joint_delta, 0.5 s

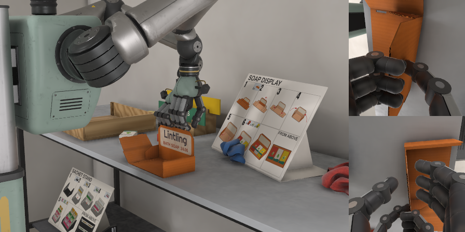R joints 124 15 -119 108 -61 26 3, 479 -50 145, -1 0 -100, -100 3 1, 23, tips 0 -21 145, 23 20 146, 0 20 147, -23 19 146. L joints 111 8 -121 83 -72 43 -20, 493 54 96, -35 0 -94, 94 0 -35, 0, tips 0 0 145, 23 -11 108, 0 -11 108, -23 -11 108. Torso joints 682. Base. Camera -469 -1184 453, 61 77 -19, 79 -62 0

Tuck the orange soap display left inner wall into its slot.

R474497491503510469504501t500500500i500500500m500500500r500500500 L496500499502502494503500t500498499i500500501m500501500r500502501
